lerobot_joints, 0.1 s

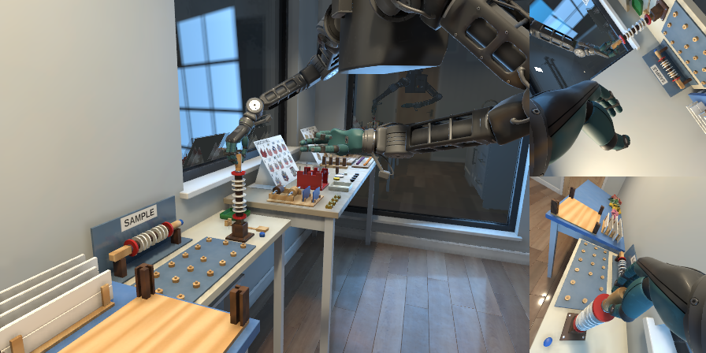R joints -50 70 16 108 94 -32 -49, 353 -438 316, 0 -1 -100, 77 64 0, 20, tips 15 30 124, 23 65 125, 6 64 125, -10 41 59. L joints -44 35 -57 125 -126 -45 21, 188 42 430, 97 23 -2, -23 97 -1, 45, tips 15 -17 124, 24 -77 126, 7 -77 125, -10 -40 66. Torso joints 675. Base. Camera 414 939 557, -12 -97 -22, -99 12 0
{"right_j1.pos": -49.5, "right_j2.pos": 69.8, "right_j3.pos": 15.8, "right_j4.pos": 107.7, "right_j5.pos": 94.4, "right_j6.pos": -31.6, "right_j7.pos": -48.5, "right_grip.pos": 20, "right_thumb_x.pos": 15.3, "right_thumb_y.pos": 29.7, "right_thumb_z.pos": 123.8, "right_index_x.pos": 23.3, "right_index_y.pos": 64.5, "right_index_z.pos": 124.9, "right_middle_x.pos": 6.0, "right_middle_y.pos": 64.1, "right_middle_z.pos": 125.0, "right_ring_x.pos": -10.1, "right_ring_y.pos": 41.4, "right_ring_z.pos": 58.6, "left_j1.pos": -43.7, "left_j2.pos": 34.6, "left_j3.pos": -57.3, "left_j4.pos": 124.7, "left_j5.pos": -125.9, "left_j6.pos": -45.0, "left_j7.pos": 21.2, "left_grip.pos": 47, "left_thumb_x.pos": 15.4, "left_thumb_y.pos": -16.6, "left_thumb_z.pos": 124.1, "left_index_x.pos": 23.6, "left_index_y.pos": -76.9, "left_index_z.pos": 125.8, "left_middle_x.pos": 6.5, "left_middle_y.pos": -77.2, "left_middle_z.pos": 125.4, "left_ring_x.pos": -10.1, "left_ring_y.pos": -40.1, "left_ring_z.pos": 65.9, "t1.pos": 674.5, "forward.pos": 0.0, "left.pos": 0.0, "turn_left.pos": 0.0}

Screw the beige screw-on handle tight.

{"right_j1.pos": -49.9, "right_j2.pos": 69.0, "right_j3.pos": 16.6, "right_j4.pos": 108.3, "right_j5.pos": 92.6, "right_j6.pos": -31.9, "right_j7.pos": -46.5, "right_grip.pos": 5, "right_thumb_x.pos": 17.3, "right_thumb_y.pos": 52.0, "right_thumb_z.pos": 115.7, "right_index_x.pos": 21.8, "right_index_y.pos": 54.3, "right_index_z.pos": 121.8, "right_middle_x.pos": 5.8, "right_middle_y.pos": 53.0, "right_middle_z.pos": 120.8, "right_ring_x.pos": -10.1, "right_ring_y.pos": 41.8, "right_ring_z.pos": 56.7, "left_j1.pos": -43.9, "left_j2.pos": 34.7, "left_j3.pos": -57.2, "left_j4.pos": 125.1, "left_j5.pos": -125.8, "left_j6.pos": -44.9, "left_j7.pos": 21.0, "left_grip.pos": 47, "left_thumb_x.pos": 15.4, "left_thumb_y.pos": -16.8, "left_thumb_z.pos": 124.1, "left_index_x.pos": 23.7, "left_index_y.pos": -76.9, "left_index_z.pos": 125.8, "left_middle_x.pos": 6.6, "left_middle_y.pos": -77.0, "left_middle_z.pos": 125.4, "left_ring_x.pos": -9.9, "left_ring_y.pos": -40.1, "left_ring_z.pos": 66.2, "t1.pos": 672.6, "forward.pos": 0.1, "left.pos": 0.1, "turn_left.pos": 0.0}
